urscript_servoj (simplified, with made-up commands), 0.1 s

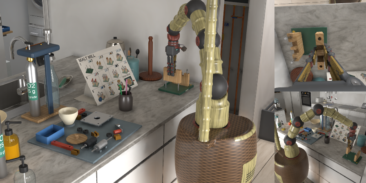R joints 41 29 21 72 0 59 -44, 544 -449 131, 0 1 -100, -4 100 1, 21. Torso joints 254. Base. Camera -794 1714 990, 56 -75 -36, -80 -60 0
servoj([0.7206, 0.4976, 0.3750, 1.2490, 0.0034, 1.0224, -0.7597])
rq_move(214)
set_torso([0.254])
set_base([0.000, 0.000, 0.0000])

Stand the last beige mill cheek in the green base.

servoj([0.7200, 0.5121, 0.3959, 1.2574, 0.0035, 0.9746, -0.7595])
rq_move(233)
set_base([0.000, 0.000, -0.0002])
